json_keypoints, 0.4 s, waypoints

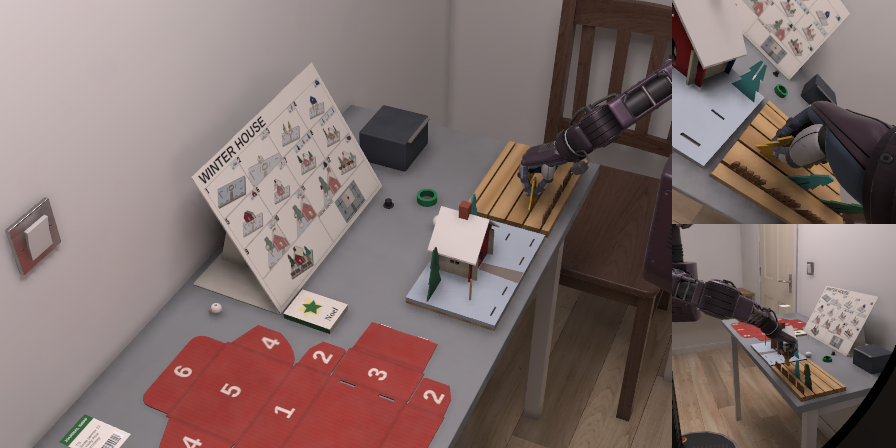R 466 -155 71, 7 2 -100, 95 29 7, 0, tips 12 33 104, 20 44 105, 4 45 105, -8 35 48, -18 35 43. Base. Camera -381 1155 1242, 57 -53 -63, -71 -71 -5
{"arm": {"points": [458.3, -157.3, 190.4, 456.7, -157.9, 70.0, 475.8, -152.0, 71.4], "thumb": [12.3, 33.0, 103.8], "index": [20.2, 43.9, 105.1], "middle": [4.5, 44.6, 104.8], "ring": [-8.1, 34.8, 47.5], "little": [-18.3, 34.6, 43.4]}, "base": [0.0, 0.0, 0.000]}

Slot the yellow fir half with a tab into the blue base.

{"arm": {"points": [455.6, -136.9, 200.7, 453.8, -136.6, 80.3, 473.0, -131.0, 81.7], "thumb": [13.5, 43.3, 99.9], "index": [18.7, 38.2, 102.9], "middle": [4.3, 40.3, 102.7], "ring": [-8.2, 34.9, 47.2], "little": [-18.3, 35.6, 42.4]}}
